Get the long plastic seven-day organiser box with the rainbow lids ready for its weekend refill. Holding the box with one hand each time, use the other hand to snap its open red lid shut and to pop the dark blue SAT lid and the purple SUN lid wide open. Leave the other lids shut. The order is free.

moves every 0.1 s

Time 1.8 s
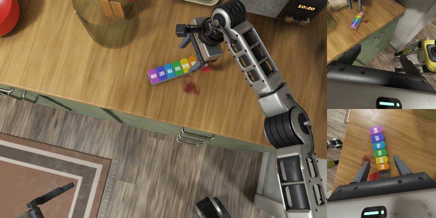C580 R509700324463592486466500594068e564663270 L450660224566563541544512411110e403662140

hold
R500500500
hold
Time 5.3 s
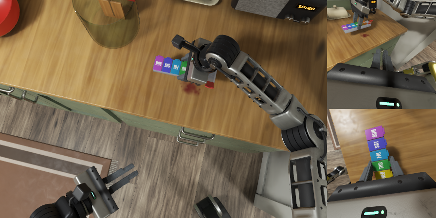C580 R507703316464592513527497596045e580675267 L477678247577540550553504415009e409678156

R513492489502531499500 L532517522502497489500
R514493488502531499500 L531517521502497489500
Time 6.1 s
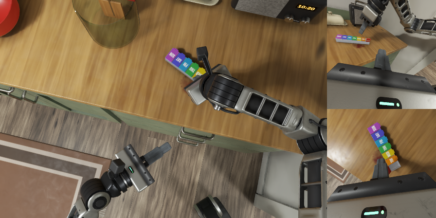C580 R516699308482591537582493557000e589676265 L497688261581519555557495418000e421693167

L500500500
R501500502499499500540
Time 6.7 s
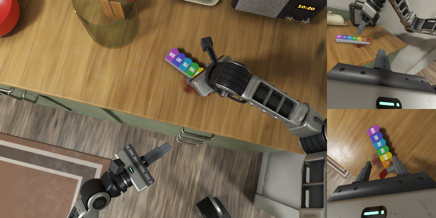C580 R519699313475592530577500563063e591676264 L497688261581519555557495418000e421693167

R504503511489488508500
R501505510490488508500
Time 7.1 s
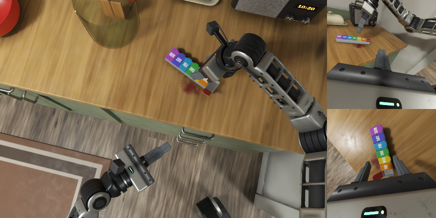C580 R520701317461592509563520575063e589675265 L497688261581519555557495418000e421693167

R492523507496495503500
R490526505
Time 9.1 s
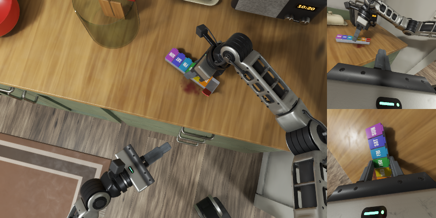C580 R514715320458591503559524577044e584680265 L497688261581519555557495418000e421693167

R501483497500501500500 L511505503502500502500
R504474492501504500500 L519507504506501505500
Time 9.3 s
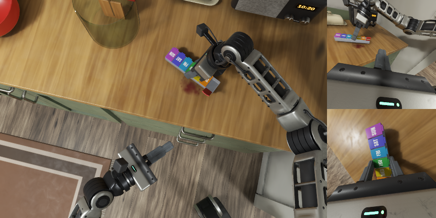C580 R514712319458591504559524577044e584679265 L499689261581519555557496418000e422693168

R508469484501508499500 L525507504509502508500
R514471472501512499500 L530505504512502511500
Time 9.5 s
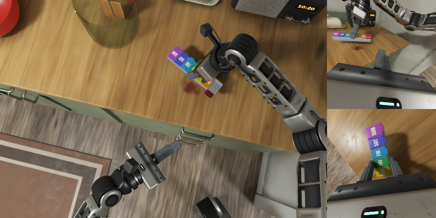C580 R516705316459591507564523573044e588677264 L505691262581521555556505417000e424694171

R519477463500515499500 L532502504513502512500
R520485461500513499500 L530499505511502510500
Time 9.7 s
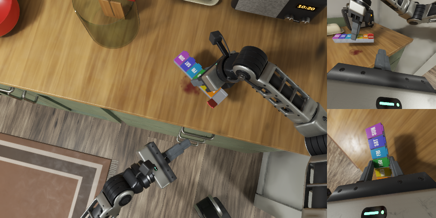C580 R520700308461591513572522566044e596677262 L512691263580522556553519417000e426693175

R517492465500510499500 L525499508507501507500
R513497473500506499500 L518499509
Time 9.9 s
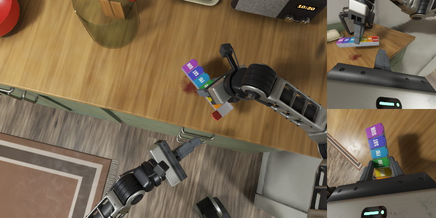C580 R524698300462591517577521560044e603676259 L517691265579524557551527418000e429692180

R509499481 L513500507501500501500
R504500490499501500500 L506500504
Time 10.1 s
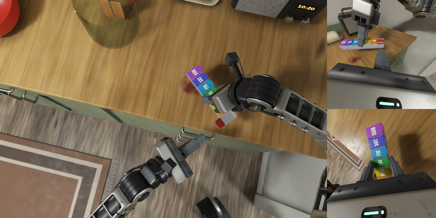C580 R526697296463591518579520558044e607675258 L521691267579524557551528418000e431692182

R501501497 L502500501
hold
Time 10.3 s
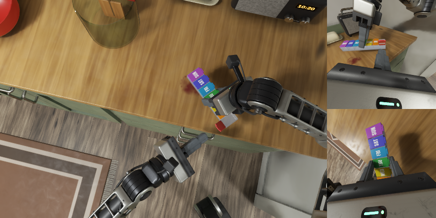C580 R526697295463591517579521558044e607675258 L521691267579524557551528418000e431692182

hold
L505500504
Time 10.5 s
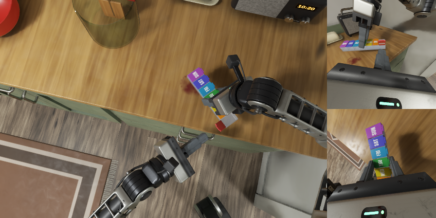C580 R527697295463591517579521558044e607675258 L521691267579524557551528418000e431692182

L511500508
L516500511e512495514
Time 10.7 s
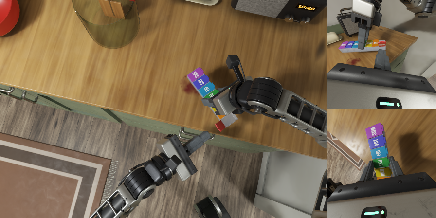C580 R526697295463591517579521558044e607675258 L523691269579524557551528418000e433692184

Re498503500 L518499513
L517497512
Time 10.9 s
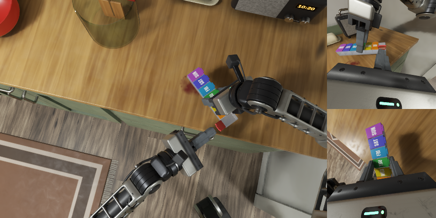C580 R526697295463591517579521558044e607676258 L527691272579524557551528418000e436690188

L515495511
L515495511
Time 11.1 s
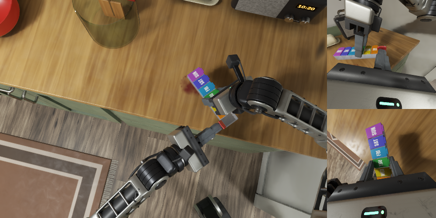C580 R527697295463591517579521558044e607676257 L531690274579524557551528418000e439690191

L516496512
L515497511
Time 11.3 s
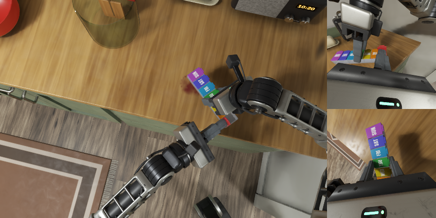C580 R527697295463591517579521558044e607676257 L534689277579524557551528418000e443689194

L514498510
L510502508
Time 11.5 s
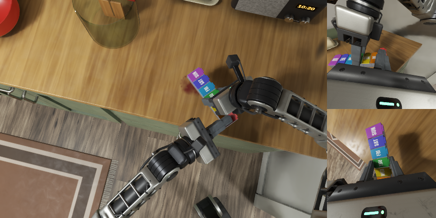C580 R527697295463591517579521558044e607676257 L538688279579524557551528418000e446689196

L507506505
L504508503
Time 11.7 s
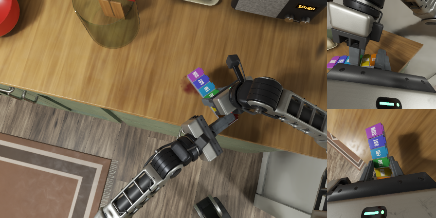C580 R526697295463591517579521558044e607676257 L539690280579524557551528418000e448689196

L503507502
L502505501
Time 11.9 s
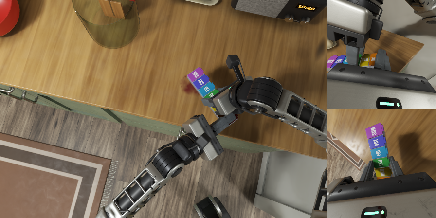C580 R526697295463591517579521558044e607676257 L540691281579524557551528418000e449690197

L500503500
hold
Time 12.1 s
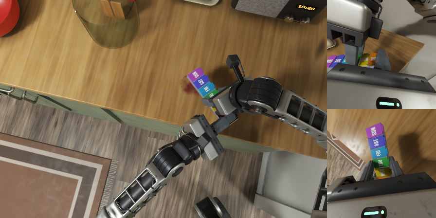C580 R526697295463591517579521558044e607676257 L540692281579524557551528418000e449690196

L500500500
L500495500
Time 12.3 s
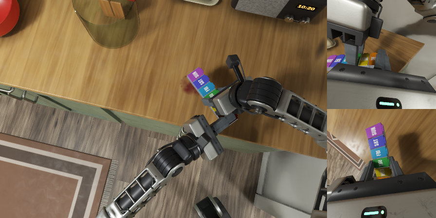C580 R526697295463591517579521558044e607676257 L540692281579524557551528418000e449690196

L500491500
L499493500
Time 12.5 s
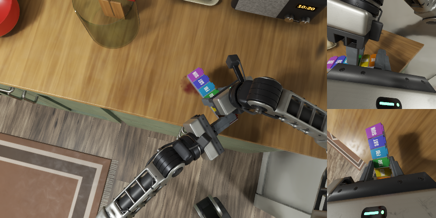C580 R526697295463591517579521558044e607676257 L540690281579524557551528418000e449689197

L500497500
L500499500
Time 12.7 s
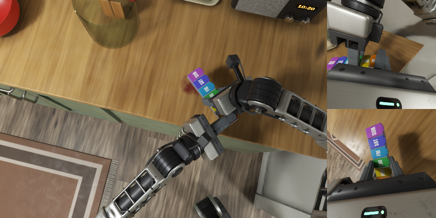C580 R526697295463591517579521558044e607676257 L540689281579524557551528418000e449689197

hold
R500499500500499500500 L498499499
R500499500500498500500 L488497495e487496496
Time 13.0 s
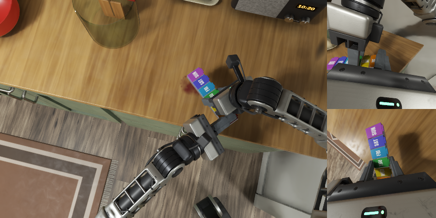C580 R527697295463591517579521558044e607676258 L540689281579524557551528418000e449689197

R500500500500495500500 L476496492
R500499499500486501500 L466496494499503501500
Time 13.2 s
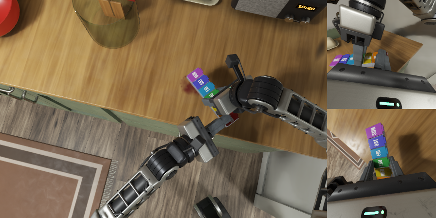C580 R526697295463591516576521561044e607676258 L534688279578524557551528419000e444688195

R501499499500477502500 L462498497499505502500
R501499499499473502500 L464499499501505502500
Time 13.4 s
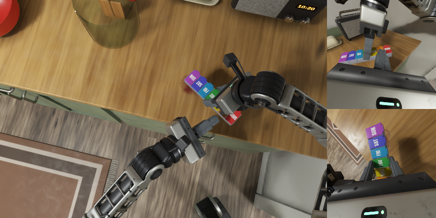C580 R527697295459591509565522573044e607676257 L526688278580525554547528417000e439687192

R500499499500472502500 L470502499501504501500
R500498499501471502500 L473504499502503500500
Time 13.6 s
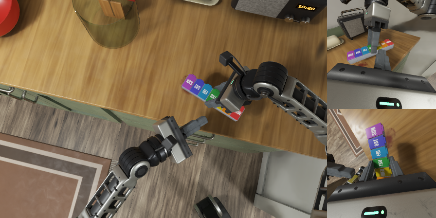C580 R527697295457590499547523585044e606676258 L519688278582526552544529415000e437688190

R501498499501471502500 L473504499503502499500
R501499499501471502500 L474505498503502499500
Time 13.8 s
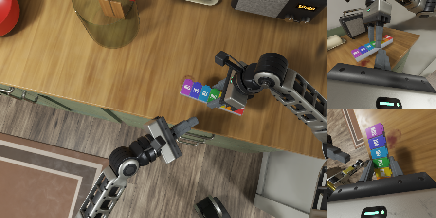C580 R527697295457590490527523594044e603676259 L513689278583524551543531415000e435691187

R501499498501471502500 L475506497504502499500
R501499498501471502500 L478507496506502498500
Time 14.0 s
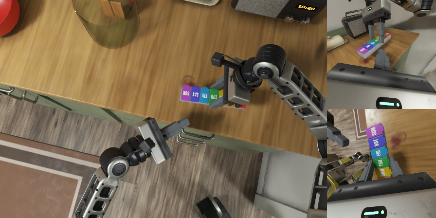C580 R527696294458589481505523597044e600676261 L508690277584522550542533416000e434693184

R501498499502471502500e487490509 L481507497506502498500
R501498499502471502500e490484509 L485506498507503498500
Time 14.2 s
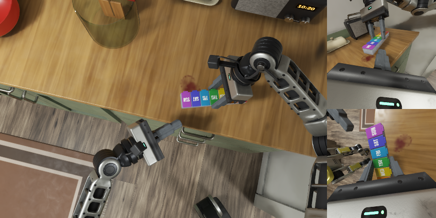C580 R527696294462589473483522596044e597674263 L503692276585518550541537417000e434696181

R502499499503472502500e491484508 L489506501508503499500
R502499499503473502500e490486507 L494507513509502499500
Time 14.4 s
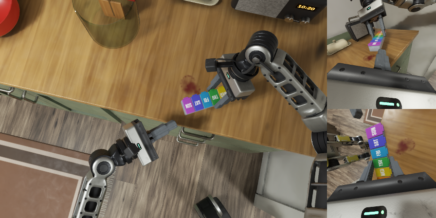C580 R528696294467589467462520590044e595670264 L500693276586514549540541418000e435698180

R501499499502476502500e491485506 L498506525509502498500
R501499500501485501500 L505505530505501499500
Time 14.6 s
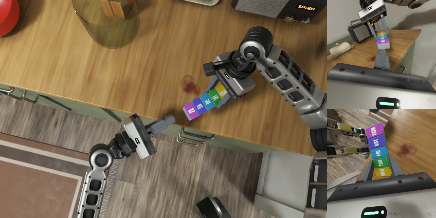C580 R528696293471589464449518584044e593667266 L500694280587511549539545420000e440699184

R501499500501493500500e499494501 L511503529502499500500
L515502520
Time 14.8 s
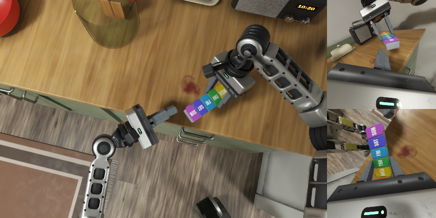C580 R528696293475589462440517579044e592666266 L502695288587509549539548421000e446697190

L517501511
L520502510
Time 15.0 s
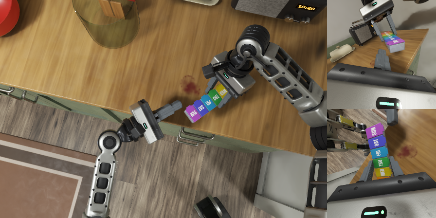C580 R528696293475589462440517578044e592666266 L506696290587509549540548422000e449696192

R500500500 L523502511
L521500509
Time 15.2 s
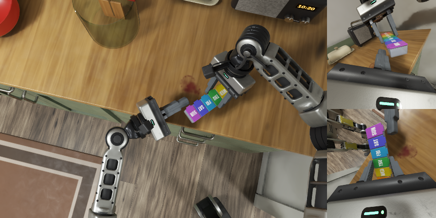C580 R528696293475589462440517578044e592666266 L511696293587509549540548422000e453695195

L515499506
L508498503
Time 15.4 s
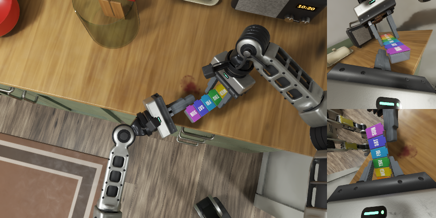C580 R528696293475589462440517578044e592666266 L514696294587509549540548422000e455694196

L504497501
L502495500
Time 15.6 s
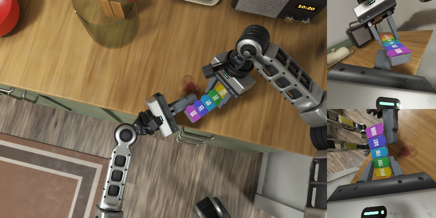C580 R528696293475589462440517578044e592666266 L515695295586509549540548422000e456694197

L502493499
L502491499
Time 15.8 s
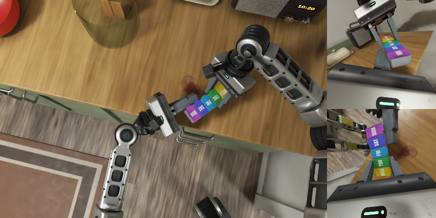C580 R528696293475589462440517578044e592666266 L516694295586509550540548422000e455693197

L503490498
L505486496500501500500
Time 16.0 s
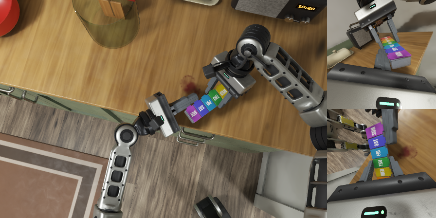C580 R528695293475589461439517578044e592666266 L516692295586509550540548422000e455693197

L507484493
L508489489500502500500e491499497
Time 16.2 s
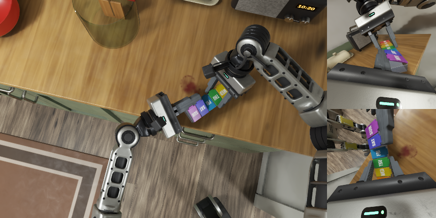C580 R528696293475589462440517578044e592666266 L518688293587509549539548421000e453692197

L511494485e491502495
L512497484500502500500
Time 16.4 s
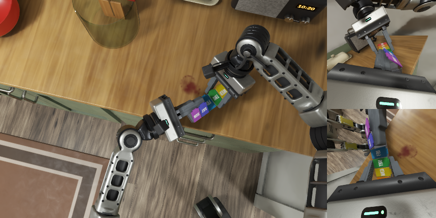C580 R528696293475589462440517578044e592666266 L520687290588509547538548421000e451693195

L512500484500503500500
L510502487
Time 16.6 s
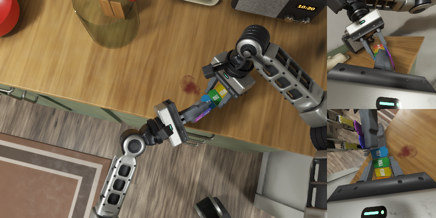C580 R528696293475589462440517578044e592666266 L522687287588509546537548420000e451694194

L507503491
L503503494
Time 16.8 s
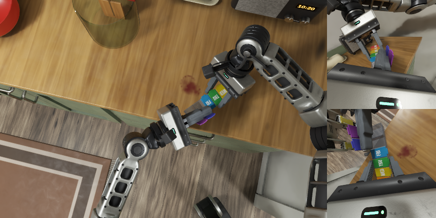C580 R528696293475589462440517578044e592666266 L524687284589509545536548420000e450695193

L501502497500501500500
L499500498
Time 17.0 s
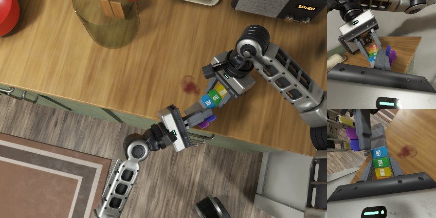C580 R528696293475589462440517578044e592666266 L525688284589509545536548420000e450696193

L494498498
L482496494500499500500
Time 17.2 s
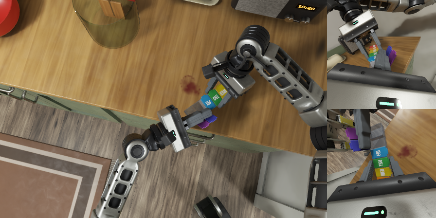C580 R528696293475589462440517578044e592666266 L524688283589509544535548419000e449696192

L472495489
L466495485500499500500
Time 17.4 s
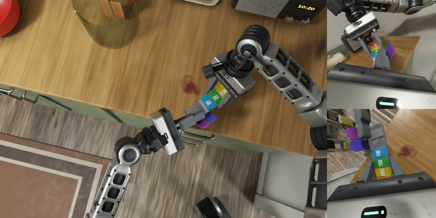C580 R528696293475589462440517578044e592666266 L519687282589509545536548420000e445696189

L468495484500498500500
L480497489
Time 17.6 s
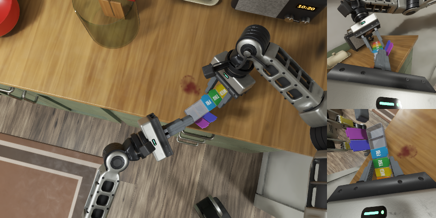C580 R528696293475589462440517578044e592666266 L512686278588509546537548420000e439697185

hold
hold
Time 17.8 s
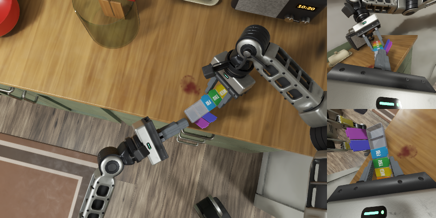C580 R528696293475589462440517579044e592666266 L508685276588509547538548421000e438697184

hold
R494500507500501500500 L497500499499500501500
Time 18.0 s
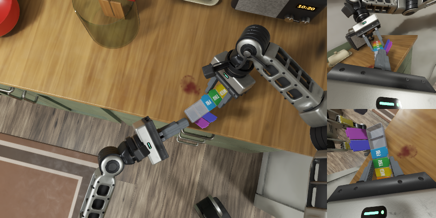C580 R528696293475589462440517578044e592666266 L509685276588509547538548421000e438697184

R487501515500503500500 L493499496498500504532
R480503522499508498500 L483495486495500510500e472478494
